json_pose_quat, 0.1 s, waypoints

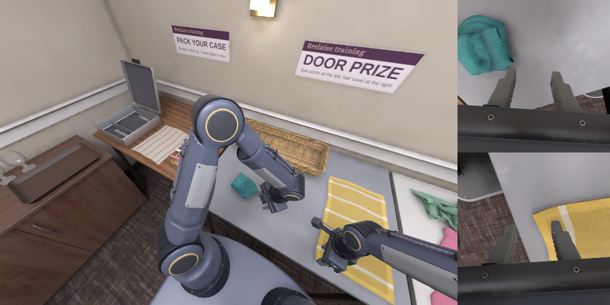R 286 -205 880, -2 0 -100, 98 -19 -2, 44. L 361 50 900, 10 29 -95, -64 -72 -28, 44. Base. Camera 41 38 1518, 59 33 -74, 49 -87 0
{"right": {"position": [0.286, -0.205, 0.880], "rotation": [0.005, -0.771, -0.637, 0.005], "gripper": 0.044}, "left": {"position": [0.361, 0.050, 0.900], "rotation": [0.155, -0.927, 0.342, 0.004], "gripper": 0.044}, "base": [0.000, 0.000, 0.000]}

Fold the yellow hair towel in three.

{"right": {"position": [0.278, -0.213, 0.874], "rotation": [0.007, -0.673, -0.739, 0.011]}, "left": {"position": [0.314, 0.015, 0.891], "rotation": [0.083, -0.861, 0.503, 0.006]}, "base": [0.001, 0.001, 0.001]}
